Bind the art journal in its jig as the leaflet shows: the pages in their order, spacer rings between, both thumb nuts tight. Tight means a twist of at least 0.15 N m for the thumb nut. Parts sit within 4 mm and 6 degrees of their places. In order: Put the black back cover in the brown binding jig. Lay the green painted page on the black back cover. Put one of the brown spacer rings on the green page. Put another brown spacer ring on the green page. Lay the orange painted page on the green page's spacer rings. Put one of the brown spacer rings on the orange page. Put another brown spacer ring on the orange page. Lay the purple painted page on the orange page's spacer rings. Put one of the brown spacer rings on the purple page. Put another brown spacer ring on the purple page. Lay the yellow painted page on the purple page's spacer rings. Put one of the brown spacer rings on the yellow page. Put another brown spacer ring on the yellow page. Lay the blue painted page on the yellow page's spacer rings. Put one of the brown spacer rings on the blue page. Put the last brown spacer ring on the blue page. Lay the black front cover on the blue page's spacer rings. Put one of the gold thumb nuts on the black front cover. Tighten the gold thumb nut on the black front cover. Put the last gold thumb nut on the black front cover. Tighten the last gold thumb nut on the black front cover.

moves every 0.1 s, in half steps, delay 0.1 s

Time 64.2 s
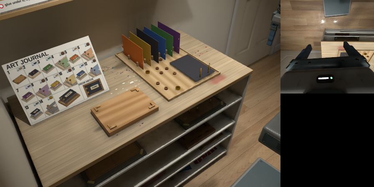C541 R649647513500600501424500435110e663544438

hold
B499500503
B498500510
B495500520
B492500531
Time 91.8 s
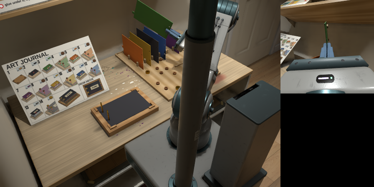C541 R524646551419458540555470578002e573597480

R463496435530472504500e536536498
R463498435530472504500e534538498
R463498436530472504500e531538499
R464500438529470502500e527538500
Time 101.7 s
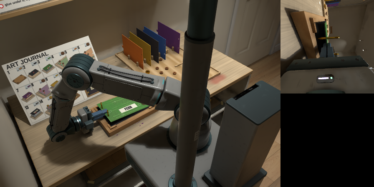C541 R451695455582511556509401506002e445612418

hold
R500498500500498500520
hold
R500500500
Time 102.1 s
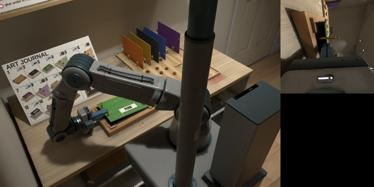C541 R451695455582511557509401506002e445612418

hold
hold
hold
hold
hold
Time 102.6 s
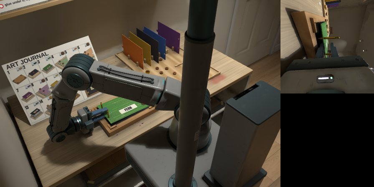C541 R451695455582511557509401506022e445612418

hold
R493500495
R483500489
R471500480
R463498473
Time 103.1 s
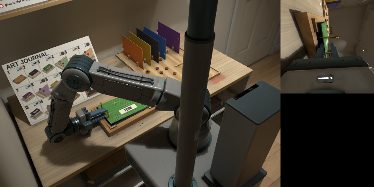C541 R449696453582511557509401506022e445613417

R468500476e493514479
R478500484e494510475
R491494496502502502500e497502476
R503484503503502503500e503484487
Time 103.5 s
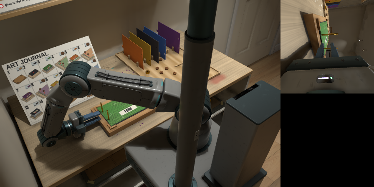C541 R443695449582511557509401506022e444616413

R513464513502502508500e512456497
R521444520505502513500
R528428526506502519500
R536422533507502521513
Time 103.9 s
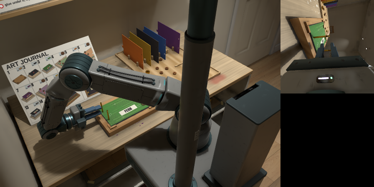C541 R446687452582515556516401503022e446607411

R542428540510504525500
R547444545510506528500
R550464548511508530500
R554478551511508532500
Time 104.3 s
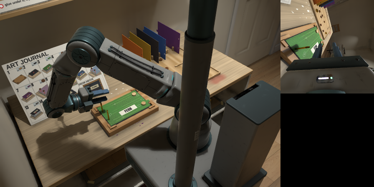C541 R455673461579527555535407496035e456587414

R555494553512508534500
R555504553510508535500
R555514555510510535500
R557520555510510535500
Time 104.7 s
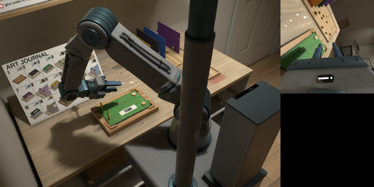C541 R467672472574542552557419486035e466575419

R557524555510510535500
R555528553510510535500
R555530553508512535500
R555530555507514533500e526486523
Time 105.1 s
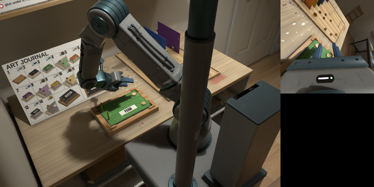C541 R479678484566556550573437475035e474569425

R555530555507514533500
R555530553508512535500
R555530553506514536500
R555530553503514534500
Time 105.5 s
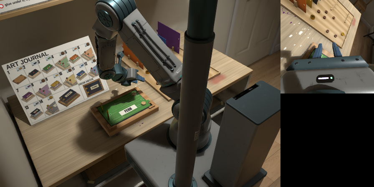C541 R489684494556567548583456465035e479567430

R553532556503516534500
R553534554503516534500
R553536554503516532500
R552536550503516532500
